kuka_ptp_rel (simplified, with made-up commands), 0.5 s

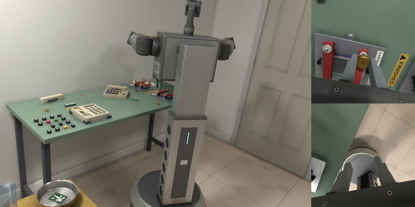R joints 94 39 -118 131 -68 -14 19, 375 -261 96, 0 0 -100, -34 -94 0, 46. L joints 89 2 -110 97 -70 -3 125, 454 29 80, 0 0 -100, 86 51 0, 25. Torso joints 780. Base. Camera -1465 615 692, 90 -27 -35, -25 -96 10

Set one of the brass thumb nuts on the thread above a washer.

L: PTP_REL {A1 -0.45, A2 -0.02, A3 -0.25, A4 -0.38, A5 0.24, A6 -0.35, A7 -0.34}
L: GRIP(16.8)
